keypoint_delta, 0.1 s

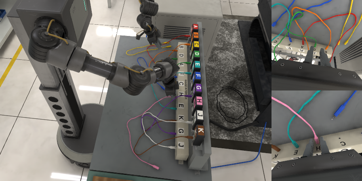R 227 1131 792, 31 95 -4, 12 0 99, 22. L 157 1041 1113, 50 86 -5, 11 0 99, 22. Base. Camera 1178, 0 81 59, 100 -1 0

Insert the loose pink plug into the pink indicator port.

R494493500504499500504498500 L501500507 B500500500
